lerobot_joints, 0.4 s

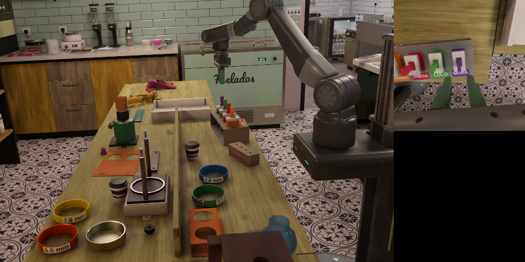R joints 54 56 47 0 77 -61, 396 -585 244, 0 0 -100, 12 -99 0, 24. Torso joints 530. Base. Camera 589 1260 657, -3 -94 -34, -100 5 -4
{"j1.pos": 54.4, "j2.pos": 55.7, "j3.pos": 46.7, "j4.pos": -0.3, "j5.pos": 77.4, "j6.pos": -61.5, "grip.pos": 22, "t1.pos": 530.2, "forward.pos": 0.0, "left.pos": 0.0, "turn_left.pos": 0.0}

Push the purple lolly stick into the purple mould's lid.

{"done": true}
